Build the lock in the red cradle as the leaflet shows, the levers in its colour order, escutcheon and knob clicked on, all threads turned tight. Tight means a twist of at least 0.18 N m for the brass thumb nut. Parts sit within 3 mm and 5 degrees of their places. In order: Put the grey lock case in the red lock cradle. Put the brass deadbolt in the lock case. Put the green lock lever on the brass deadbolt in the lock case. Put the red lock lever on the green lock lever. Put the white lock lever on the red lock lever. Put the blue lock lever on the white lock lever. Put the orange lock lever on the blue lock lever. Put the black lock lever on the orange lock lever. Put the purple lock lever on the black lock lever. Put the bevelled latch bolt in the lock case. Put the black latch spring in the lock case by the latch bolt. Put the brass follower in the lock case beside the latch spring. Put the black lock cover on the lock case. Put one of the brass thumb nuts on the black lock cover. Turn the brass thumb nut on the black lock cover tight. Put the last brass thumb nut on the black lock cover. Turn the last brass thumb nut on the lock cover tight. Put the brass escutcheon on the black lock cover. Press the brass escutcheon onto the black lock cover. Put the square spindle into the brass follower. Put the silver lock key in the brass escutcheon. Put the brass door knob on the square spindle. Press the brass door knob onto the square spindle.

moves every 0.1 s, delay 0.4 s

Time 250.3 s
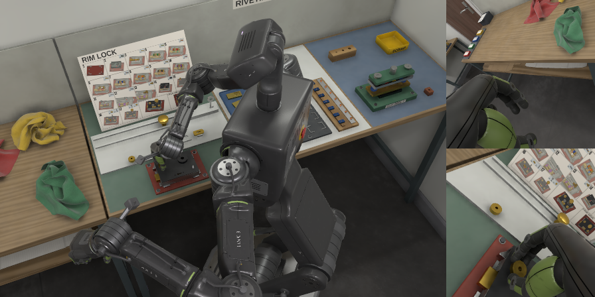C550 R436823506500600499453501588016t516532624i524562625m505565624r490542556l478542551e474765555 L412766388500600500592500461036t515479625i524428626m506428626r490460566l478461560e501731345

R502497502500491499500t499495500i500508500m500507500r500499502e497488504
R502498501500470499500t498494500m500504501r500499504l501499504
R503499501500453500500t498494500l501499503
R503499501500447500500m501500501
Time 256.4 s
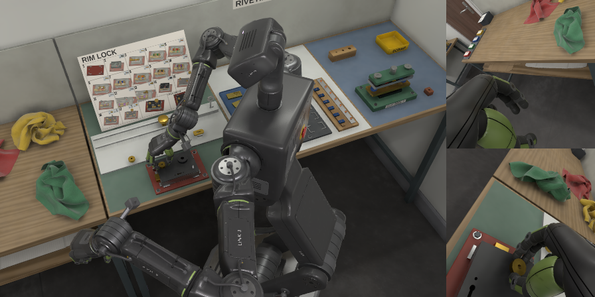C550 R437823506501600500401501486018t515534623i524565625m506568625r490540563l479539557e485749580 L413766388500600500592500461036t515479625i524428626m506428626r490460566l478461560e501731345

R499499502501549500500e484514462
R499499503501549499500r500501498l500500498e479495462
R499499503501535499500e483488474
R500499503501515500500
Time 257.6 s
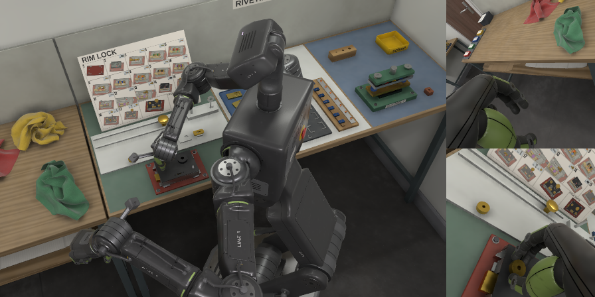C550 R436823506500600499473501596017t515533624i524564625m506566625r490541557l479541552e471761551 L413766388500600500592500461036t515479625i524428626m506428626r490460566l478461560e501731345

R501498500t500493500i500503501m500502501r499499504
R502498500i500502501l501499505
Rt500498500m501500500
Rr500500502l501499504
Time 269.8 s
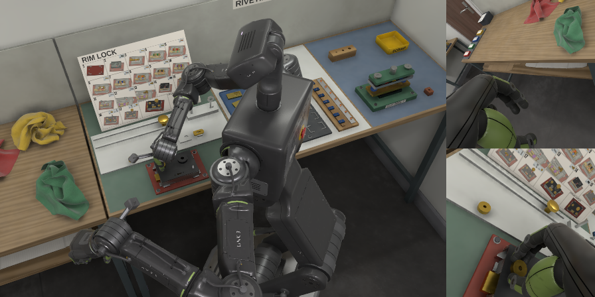C550 R436823506500600500473500596018t516532624i524563626m506567625r490541557l478541551e471761551 L412766388500600500592500461036t515479625i524428626m506428626r490460566l478461560e502731345

R502499500500455500500t499494500i500505500r499501505l500499503
R502499500500451500500t499498500i500501500r500499504l501498503
R502499501500451500500r500498503l501498503e512474532
R503499501499451500500r500499503l501499503
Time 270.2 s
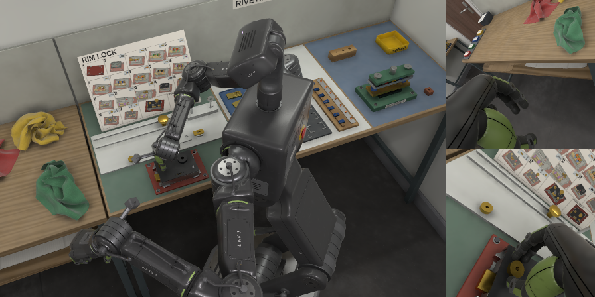C550 R437823506500600500451500587031t516525624i524570625m506573625r491540559l478541554e471757555 L413766388500600500592500461036t515479625i524428626m506428626r490460566l478461560e501731345

R503499500499451499500i500499500e517474530
R502499501500451500500
R501498501499451500500r500501501l500500501e516471522
R501499501499452500500t500501500
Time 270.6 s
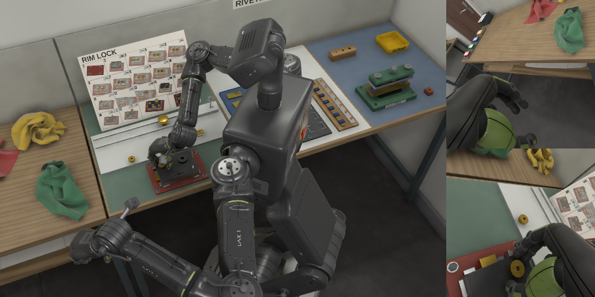C550 R437823506500600500405500531033t515523624i524571625m506571625r490539564l479538557e476746569 L412766388500600500592500461036t515479625i524428626m506428626r490460566l478461560e501730345

R501499501499453500500t500505500i500496500m500496500
R502500501499455499500
R500498502499464500500t500504500i500496500m500496500l500501501e483457472
R499498501499482500500t500504500i500496500m500501500
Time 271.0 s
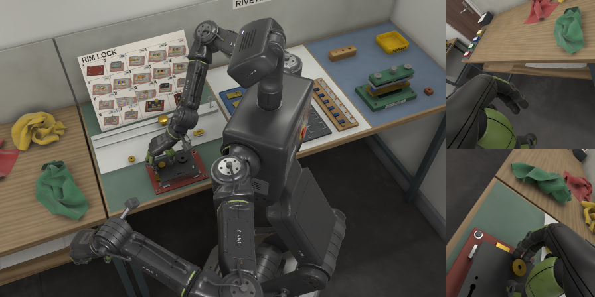C550 R437823506500600501406501467033t515523624i524571625m506571625r490540565l479538559e482738578 L413766388500600500592500461036t515479625i524428626m506428626r490460566l478461560e501730345

R500499500t500504500i500496500
R501499501500500500500t500504500i500496500
R502500501500506500500t500504500i500495500e506514512
R502500499500520500500t500504500i499500500e518541530
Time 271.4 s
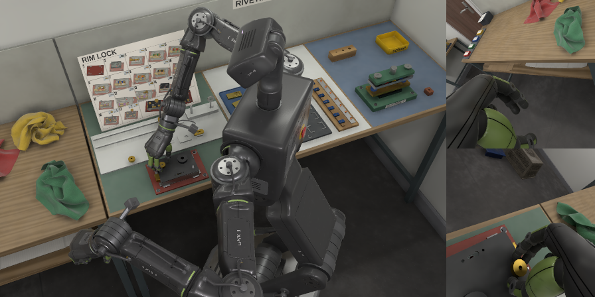C550 R437823507500600500440500420025t515528624i524567625m506568625r490540566l478539559e479720572 L412767387500600500592500461036t515479625i524428626m506428626r490460566l478461560e502730345

R501500500500532500500t501504499i499498500m500498500l501500499
R500499501500541501500t501508498i499497499m500496499r500500498l501500498e516554517
R499499501501547501500t501511496i499494498m500494498r500500497l501500497
R498499501501549501500m500493498e493536488
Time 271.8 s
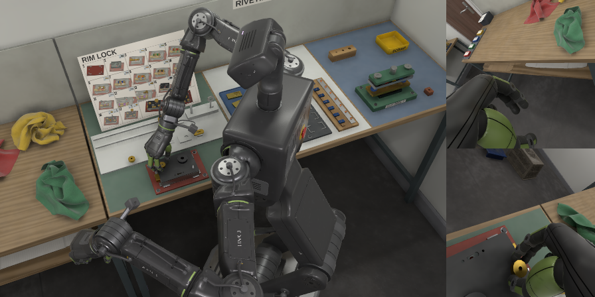C550 R438824506501600500431501428020t515531625i524562626m506570625r490540566l478539560e481726577 L413766388500600500592500461036t515479625i524428626m506428626r490460566l478461560e502730345

R498499502501549501500t501511496i498492497r500500497l500500497
R499499503501549501500i499493498m500494498r500500497e482527471
R500499504501549501500t500512496i499493498m500493498l500500498
R500499504501549500500t500515495i499492498r500500497l501501498e481520463
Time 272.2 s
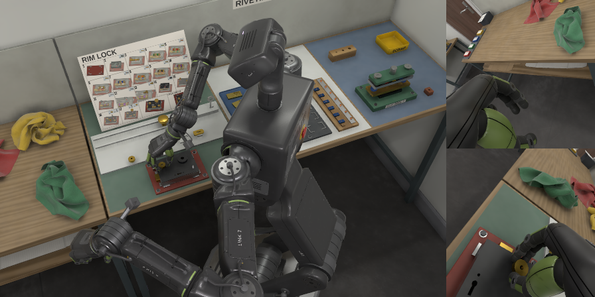C550 R438824506501600499403501477016t516535624i524563625m506569625r490540564l479539558e485743581 L413766387500600500592500461036t515479625i524428626m506428626r490460566l478461560e501731345

R500499504501550499500t500517494i498491497m500492497l501501498e482516462
R501499504501550500500t500518493i498490497m500491497r500501497l500501498e485515463
R502499504501548500500i498491497m500492497l500500498e485506465
R503498504501534499500t500519493m500491497l500500498e489500476
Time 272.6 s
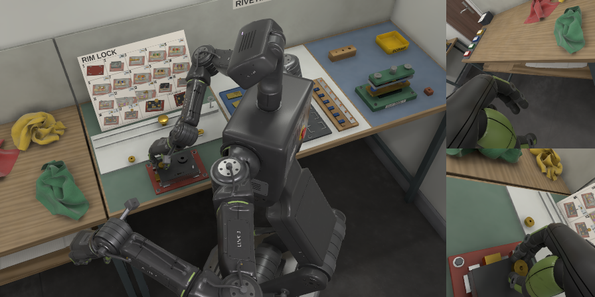C550 R437824505500600499418501557015t516534624i525562625m506568625r490540560l479540555e477758565 L412766387500600500592500461036t515479625i524428626m506428626r490460566l478461560e501731345

R503498504501515499500r499501499l500501498e495498490
hold
hold
Rt499518493m499493497r500501499
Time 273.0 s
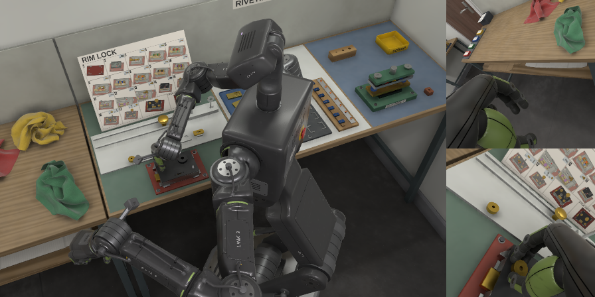C550 R436824505500600499470501595015t517534624i525561625m506567625r490541557l479540552e472762552 L412766387500600500592500461036t515479625i524428626m506428626r490460566l478461560e501731345

R504498503501500499500t499508498i499496499m500497499
Rt500499500i500501500m500501500r500499500
R504497503501496499500t500497500i500503500m500503500r500499501
R504497503500478499500t499496500i500504500m500505500
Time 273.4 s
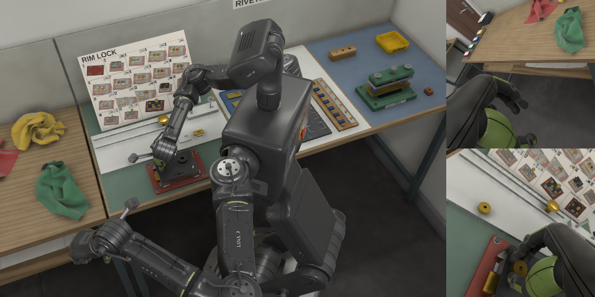C550 R436824505499600499473501596015t517534624i525560625m507567625r490542557l478542551e471762551 L412766388500600500592500461036t515479625i524428626m506428626r490460566l478461560e502731345

R503498502500460499500t498492500i500508500m500506500r500500503l501498502e503479523
R503499501500452500500t497492500i499508500m500502501r500499504l501498506
R503499500500450500500m500499500r500498504l500499504e509473531
R502499500500450499500t499498500i499502500m500498500r500499505l500499503
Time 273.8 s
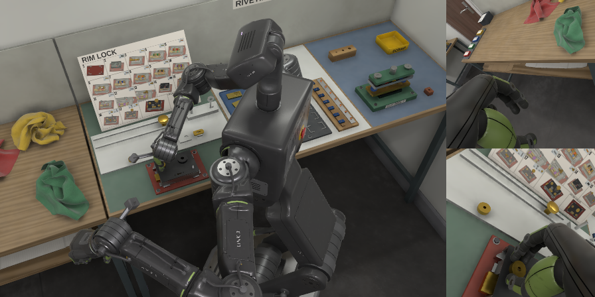C550 R436823506500600500467500595021t518530624i525564625m506568625r490541557l478542551e471761552 L412766388500600500592500461036t515479625i524428626m506428626r490460566l478461560e502731345

R502499501500451499500r500500504l500500502e516474532
R503499501500451500500
R503499501500451500500r500500502l500500502e517473525
R502499502499451500500r500500502l500500502
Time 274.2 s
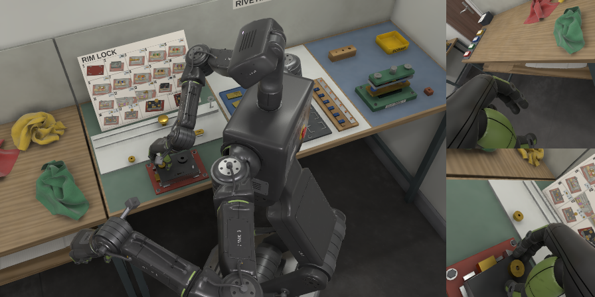C550 R437823506500600500413500550034t515522624i524572625m506571625r490540561l479540555e474752564 L413766388500600500592500461036t515479625i524428626m506428626r490460566l478461560e501731345

R501499502499451500500t500505500i500495500m500495500l500500502e506465507
R501499501499454500500
R502499501499458499500t499505500i500495500m500498500e485454477
R501498501499470500500t499504500i500495500m500501500e485465475
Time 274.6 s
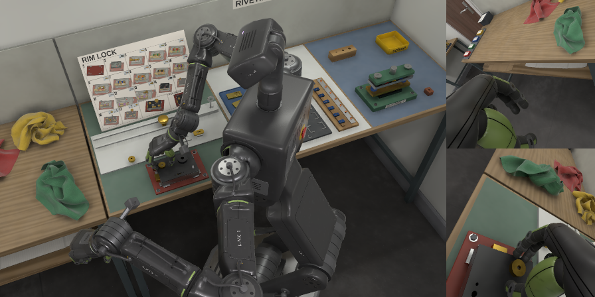C550 R437823506501600501405501469033t515523624i524571625m506571625r490540565l478539558e482737579 L413766388500600500592500461036t515479625i524428626m506428626r490460566l478461560e501731345

R499498501t500504500i500495500
Rt500504500i500495500
R502500502500500500500t500504500i500494500
R502500500500509500500t500504499i499497499m500497499
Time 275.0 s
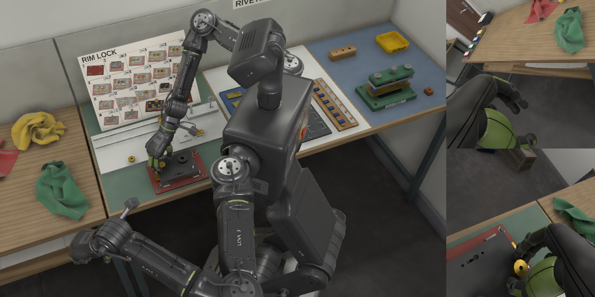C550 R437823507500600500439500420024t515528624i524566625m506568625r490540566l478539559e479720572 L412766387500600500592500461036t515479625i524428626m506428626r490460566l478461560e501731345

R502500499500524500500t501508497i498494497m500494498r500500497l501500498
R502500501500534500500t502513495i498493497m500492497
R500499502500541500500t502515495i499493498m500493498r500500497l501500497e513550512
R499499501501547500500t502514495i499491497m499491497r500500497
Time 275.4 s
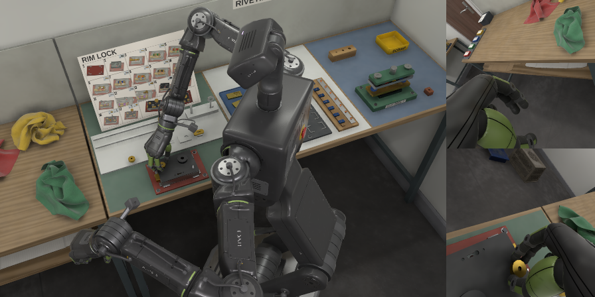C550 R437823506500600500437500422020t515531625i525562626m506569625r490540566l478539559e480722574 L413766388500600500592500461036t515479625i524428626m506428626r490460566l478461560e501731345

R499499501501549501500t501515494i498489496m499489496r500500497l500500498e490533484
R499499502501549501500r500500497l500500498
R500499503501550501500t501515495r500500497l500501498
R500499503501550500500i498490497m500491497l500501498e480524465
